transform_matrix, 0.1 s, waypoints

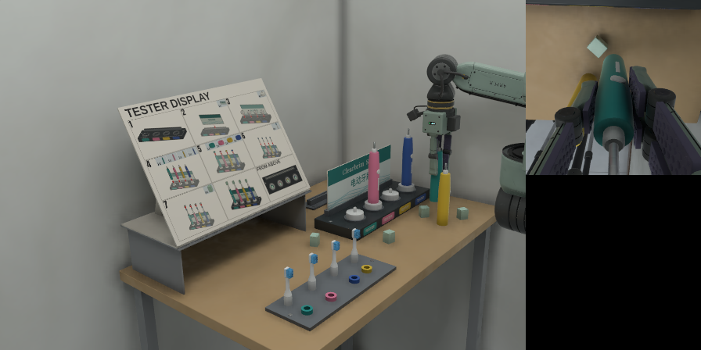R 548 -255 987, 0 0 -100, 2 -100 0, 26. Base. Camera -83 1053 1442, 66 -69 -31, -73 -68 -4
matrix: 1.000 0.024 0.002 0.548 0.024 -1.000 -0.002 -0.255 0.002 0.002 -1.000 0.987; gripper: 0.026
base: 0.000 0.000 0.000

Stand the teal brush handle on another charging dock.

matrix: 0.941 0.337 -0.001 0.553 0.337 -0.941 0.008 -0.232 0.002 -0.007 -1.000 0.991; gripper: 0.000
